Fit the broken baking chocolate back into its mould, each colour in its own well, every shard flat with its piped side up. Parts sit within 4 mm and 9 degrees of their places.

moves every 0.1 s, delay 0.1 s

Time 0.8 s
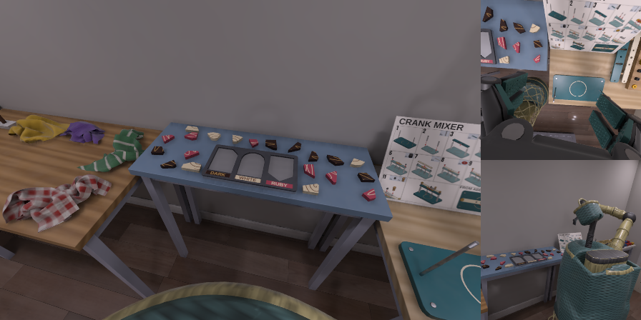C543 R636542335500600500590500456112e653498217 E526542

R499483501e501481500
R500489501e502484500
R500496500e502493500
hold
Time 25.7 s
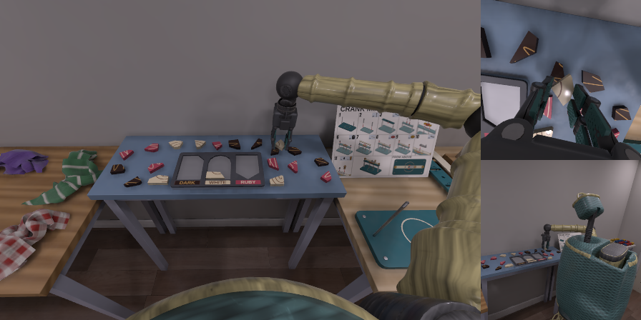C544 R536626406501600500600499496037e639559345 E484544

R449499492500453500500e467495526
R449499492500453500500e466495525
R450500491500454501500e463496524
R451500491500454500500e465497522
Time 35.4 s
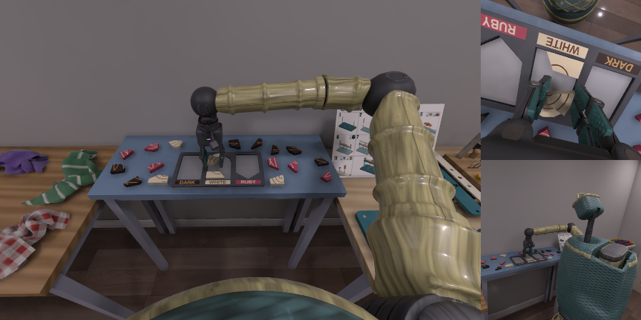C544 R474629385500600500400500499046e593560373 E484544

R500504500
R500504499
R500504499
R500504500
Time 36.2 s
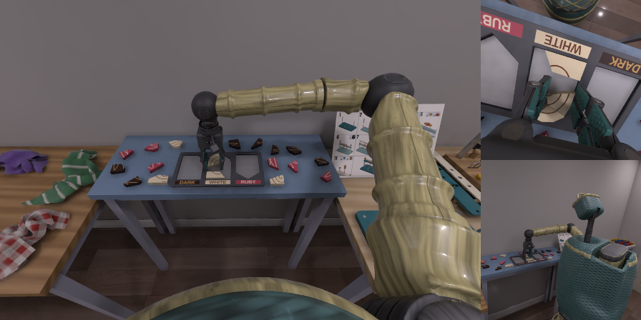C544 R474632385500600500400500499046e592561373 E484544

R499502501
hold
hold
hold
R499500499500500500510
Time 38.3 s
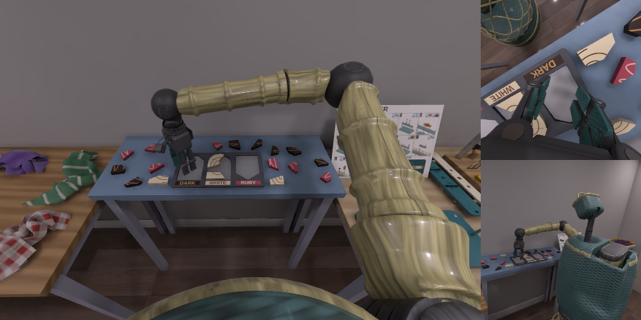C544 R446627377501600500436501577049e568556378 E484544

R455502486500543501500e456494501
R462506488500536500500e462496500
R471508491500528500500e469498499
R484508495500516501500e484503500
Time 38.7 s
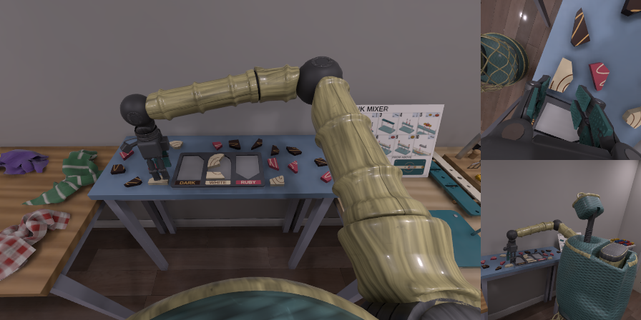C544 R428629372501600499490501599049e548553379 E484544

R494505498501506501500
R500502500
R501500500500500500500
R500500500
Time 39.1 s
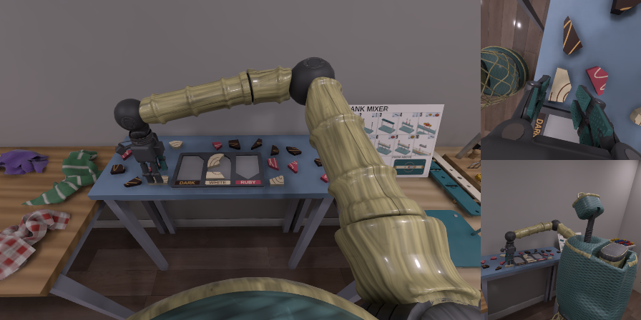C544 R425631371500600500500500600049e544554379 E484544

hold
hold
R500504499
R500508499
R500510500
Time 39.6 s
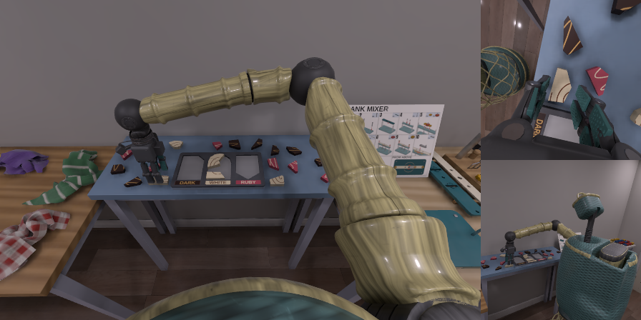C544 R425631371500600500500500600049e544554379 E484544

R500509500
R500507500
R500505500
R500503500
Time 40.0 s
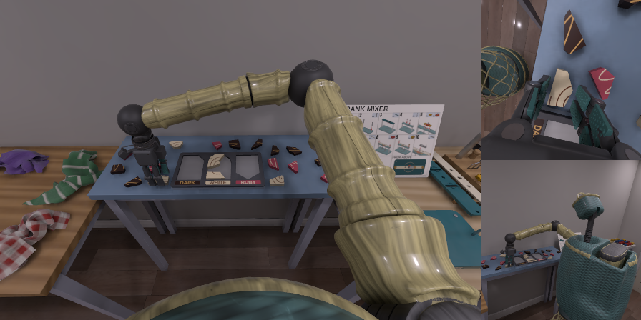C544 R426635371500600500500500600049e543555379 E484544

hold
R500500499500500500496
hold
R500500500
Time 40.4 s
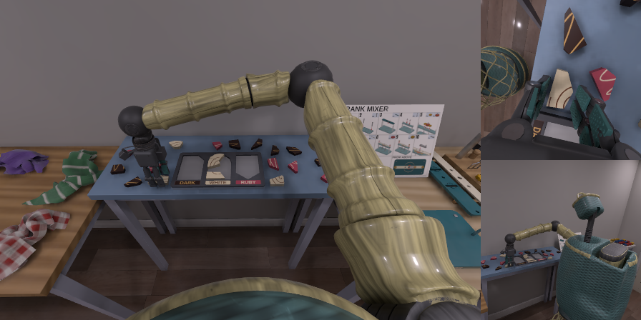C544 R426636371500600500500500600046e543556379 E484544

hold
R500500500500500500487
hold
hold
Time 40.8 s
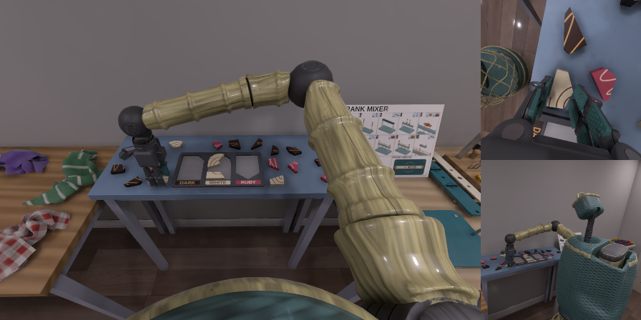C544 R426636371500600500500500600037e543556379 E484544

hold
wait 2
R499487500e503498500
R500475500e505492499
R505474500500496500500
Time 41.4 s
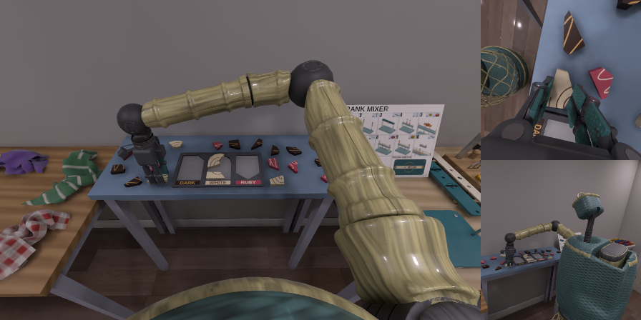C544 R426633371500600500500500600036e544556379 E484544

R513481501500490500500
R529489505500478500500e531499500
R544495508500466500500e545505500
R554499509500460500500e554507498
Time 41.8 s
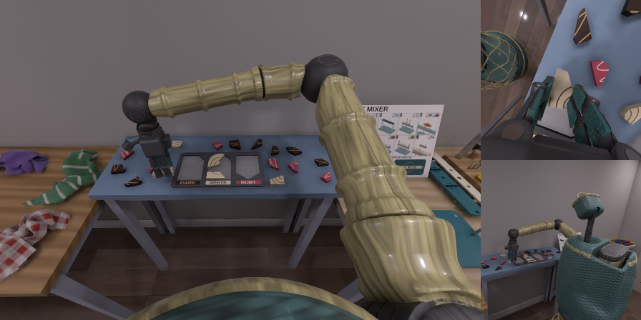C544 R435626372500600500475500597036e551552379 E484544

R556500509500458499500e556506495
R557500509500456499500e557507492
R556500509500456499500e556508490
R557500509500456499500e556509487
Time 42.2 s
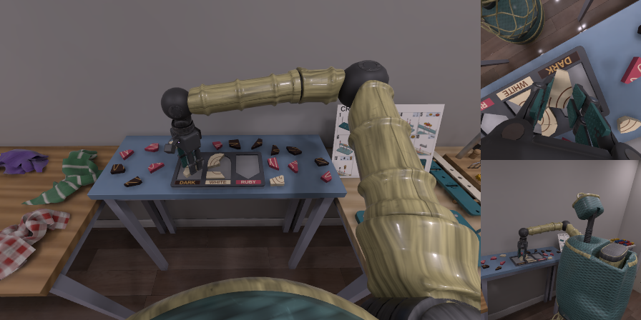C544 R459625376500600500422499563036e576555377 E484544

R554502509500458499500e553509485
R546505508500464499500e545508485
R536507506500471499500e532508488
R520506503500483499500
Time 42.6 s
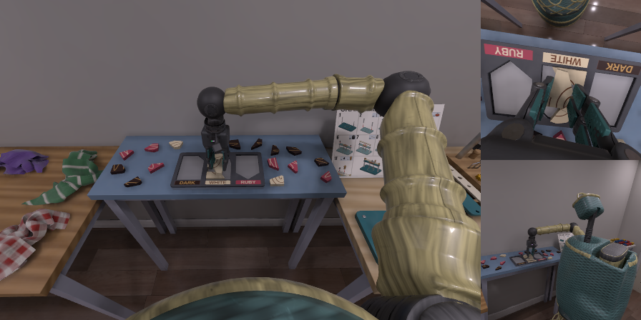C544 R481627380500600500400500509036e599559370 E484544

R506504501
R500502500
hold
R500499500500500500500
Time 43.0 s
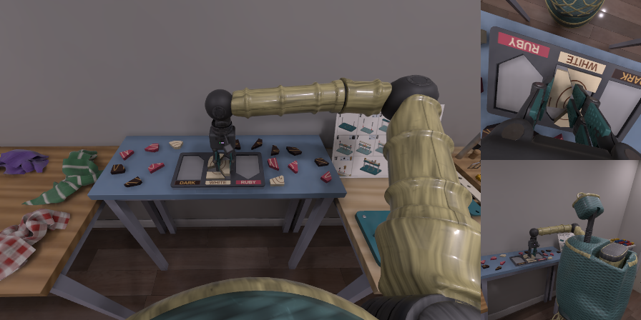C544 R485629381500600500400500500036e604561369 E484544

hold
hold
R499501499
R499503499
R500504499
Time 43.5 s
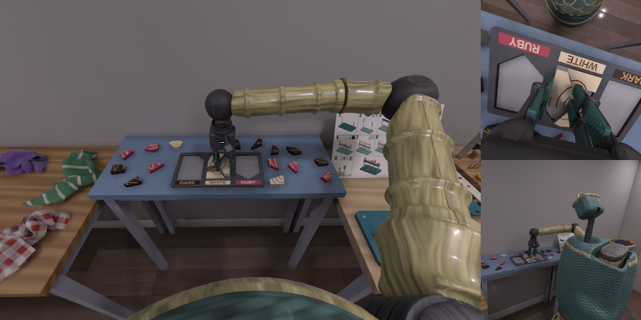C544 R485629381500600500400500499036e603561369 E484544

R500503500
R500503500
R499503500
R499503500
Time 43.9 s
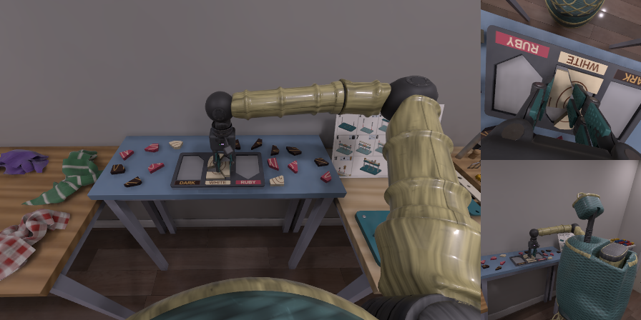C544 R485630381500600500400500500036e603561369 E484544

R500503499
R501502497
R502501497
R501500498
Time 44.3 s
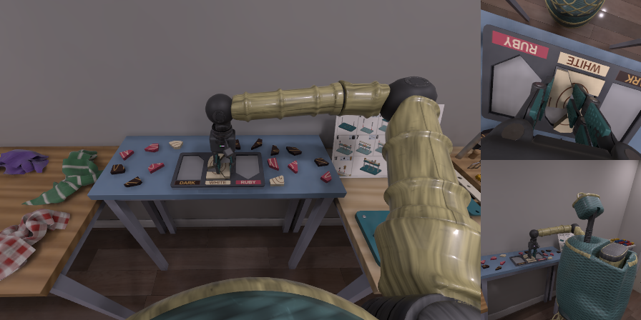C544 R485632380500600500400500499036e603562369 E484544

hold
hold
R500499500500500500510
R500499500500500500506
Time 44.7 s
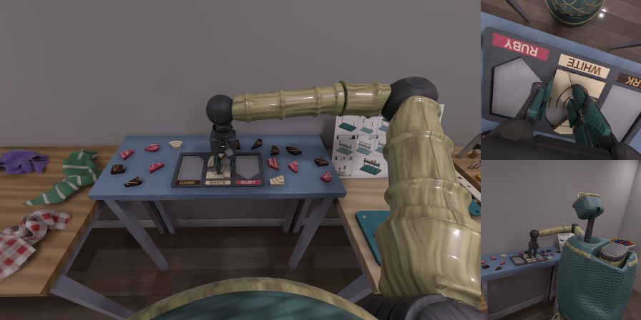C544 R485632380500600500400500499036e604562369 E484544

hold
hold
hold
hold
R499494499
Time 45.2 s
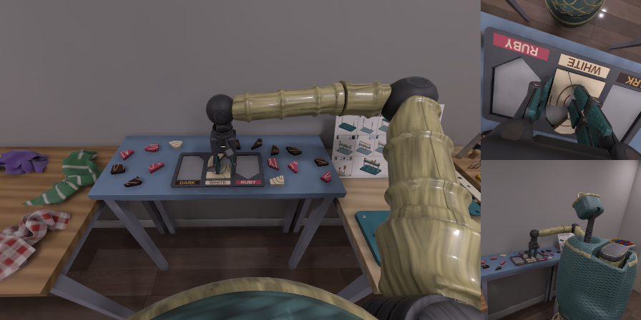C544 R485632380500600500400500499042e604562369 E484544

R500488499500500500509e502497499
R505487498500504500500e506499497
R514491496500510500500
R530495493500521500500
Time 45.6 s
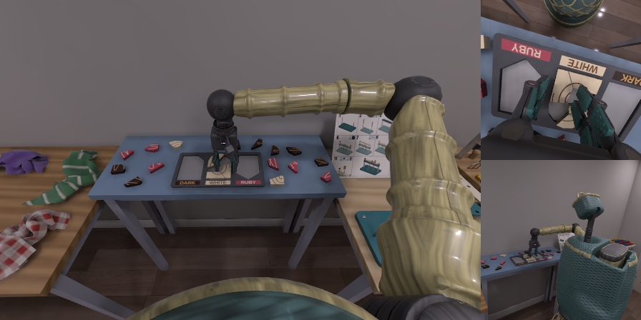C544 R487628379500600500400500504051e605561368 E484544

R545498490499531500500
R555500487499538500500e552505469
R558500487500540500500e554509464
R558501487500541500500e555508459
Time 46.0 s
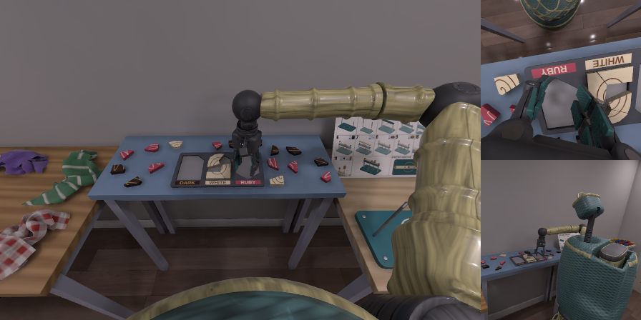C544 R507627375500600500414500550051e622561358 E484544

R556502486499540499500e551508458
R549506487499535499500e541510462
R537509491499526499500
R521508496500515499500
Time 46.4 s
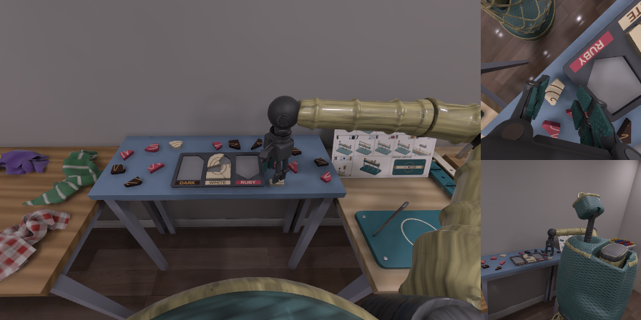C544 R529629369500600500453500588051e644565341 E484544

R507505499500506499500
hold
hold
hold
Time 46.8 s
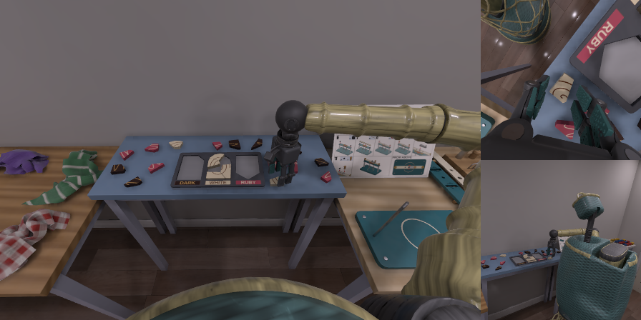C544 R533631369500600500461500592051e649566336 E484544

R499504499
R499509499
R499510500
R500508500
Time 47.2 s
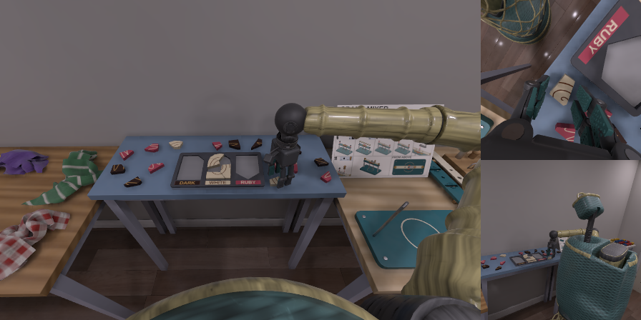C544 R533633368500600499461501592051e648567336 E484544

R500507500
R500505499
hold
R499500500
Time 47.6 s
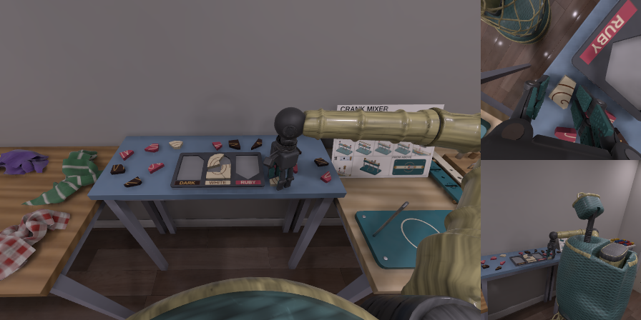C544 R533636368500600500461501592051e648568336 E484544

R499500500500500500495
hold
hold
hold
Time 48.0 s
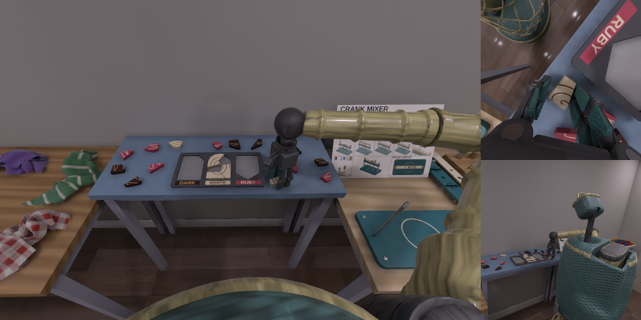C544 R533636368500600500461501592046e648568336 E484544

R499500500500500500487
hold
hold
R500500499
hold
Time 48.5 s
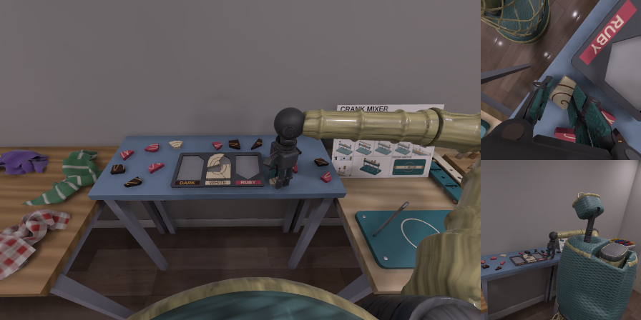C544 R533636369500600500461501592037e648568336 E484544

hold
hold
R500487500
R499475500
R494474501e497492503
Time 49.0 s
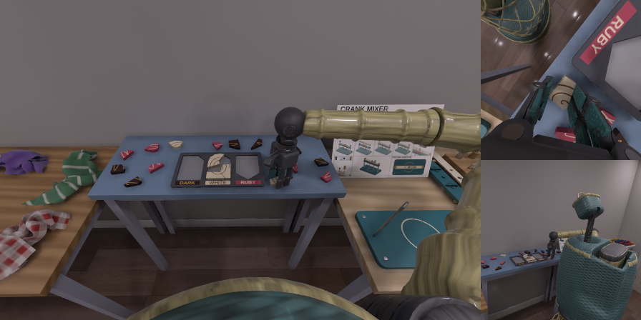C544 R533634368500600499461501592037e648567336 E484544

R486481502e490495511
R471490506
R457496509500501500500
R447499511500502500500e455490540
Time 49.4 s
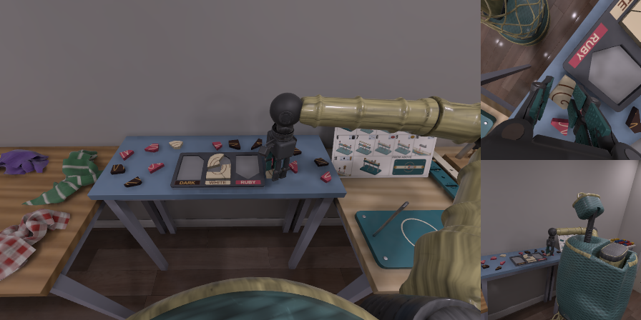C544 R527626370500600499461501592037e643563341 E484544

R444500511e451492539
R444500512501502501500e449492536
R445500512501502501500e449492532
R444500511500502500500e448495530
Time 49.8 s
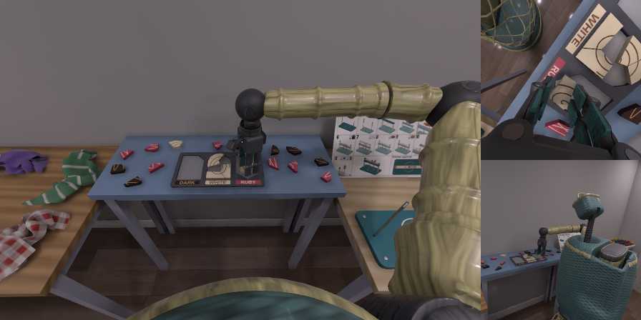C544 R503626375501600499464501593037e621559358 E484544

R445501511e447497527
R454504510501501501500e456499520
R465507507501501501500e467502514
R480506504
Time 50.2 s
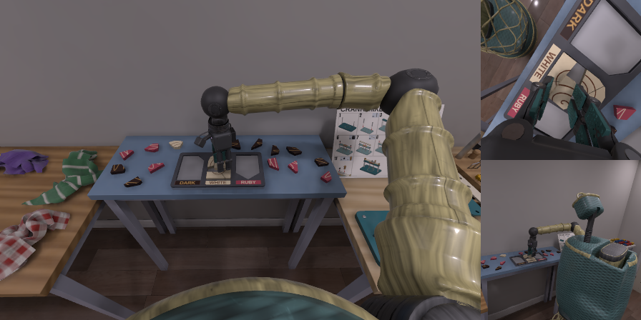C544 R481627380501600499465501594037e600557370 E484544

R493504502
hold
hold
hold
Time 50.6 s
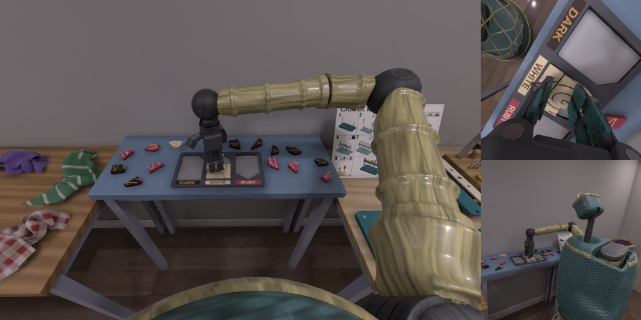C544 R475629381501600500466500594037e594558372 E484544

hold
R500501500
R500502500
R500503499
